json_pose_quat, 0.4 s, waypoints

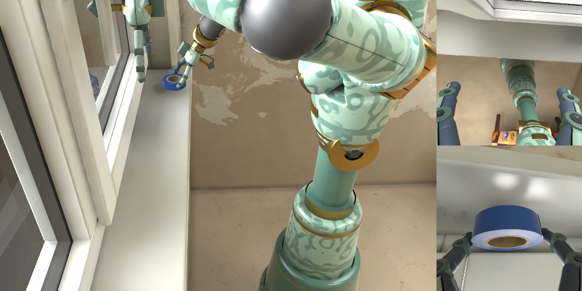R 377 -268 44, 58 12 -81, -21 98 0, 57, tips 0 -36 96, 0 32 97. L 391 134 287, 0 0 -100, 0 -100 0, 83, tips 0 50 96, 0 -49 97. Camera 302 693 547, -3 -80 -60, -100 4 0
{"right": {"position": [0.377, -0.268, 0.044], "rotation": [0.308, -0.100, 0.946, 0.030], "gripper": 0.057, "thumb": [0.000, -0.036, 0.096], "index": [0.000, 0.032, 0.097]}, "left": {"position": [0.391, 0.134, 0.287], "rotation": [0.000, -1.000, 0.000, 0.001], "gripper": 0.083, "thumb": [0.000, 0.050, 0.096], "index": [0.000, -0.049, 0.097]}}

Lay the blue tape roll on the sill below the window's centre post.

{"right": {"position": [0.377, -0.245, 0.045], "rotation": [0.307, -0.111, 0.945, 0.035], "gripper": 0.042, "thumb": [0.000, -0.025, 0.096], "index": [0.000, 0.018, 0.096]}, "left": {"position": [0.390, 0.133, 0.287], "rotation": [0.000, -1.000, 0.000, 0.000]}}
